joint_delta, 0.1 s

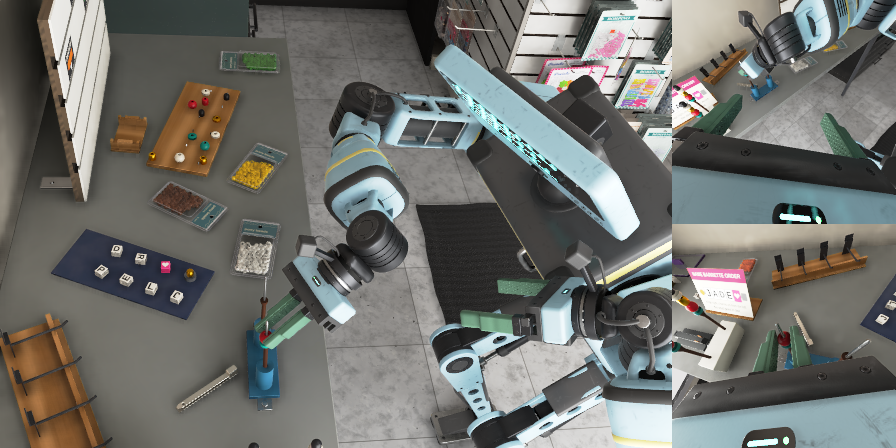R joints 141 4 -90 85 -128 73 75, 658 96 948, 79 20 -58, 24 -97 -1, 18. L joints 114 62 -14 142 102 -84 17, 378 191 1072, 60 -62 -50, -79 -53 -30, 110. Torso joints 234. Base. Camera 830 684 1832, -27 -64 -72, -95 28 11

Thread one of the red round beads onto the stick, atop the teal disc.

R499500499500500500500494 L500500500500500500499500 B500500500
